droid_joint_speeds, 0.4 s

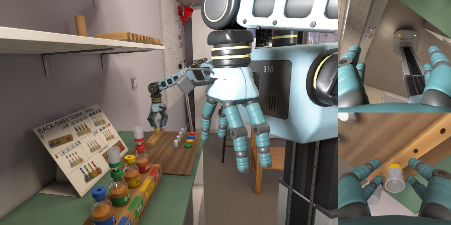R joints 76 96 -101 58 -75 70 118, 272 -721 96, 0 0 -100, 93 36 0, 47, tips 18 -31 131, 19 31 131, -19 31 131, -19 -32 131. L joints 115 64 -88 131 -65 101 -20, 331 199 331, 0 0 -100, 0 -100 0, 112, tips 19 66 131, 19 -66 131, -19 -66 131, -19 66 131. Torso joints 831. Base. Camera 517 514 485, -24 -94 -25, -96 26 -6

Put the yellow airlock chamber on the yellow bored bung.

[-0.03, -0.03, -0.03, -0.03, 0.05, -0.04, -0.02, 0.78, 0.000, 0.022, 0.000, 0.000, -0.022, 0.000, 0.000, -0.021, 0.000, 0.000, 0.022, -0.001, 0.00, 0.00, 0.00, 0.00, 0.00, 0.00, 0.00, 0.00, 0.000, 0.000, 0.000, 0.000, 0.000, 0.000, 0.000, 0.000, 0.000, 0.000, 0.000, 0.000, 0.000, 0.000, 0.000, 0.000]
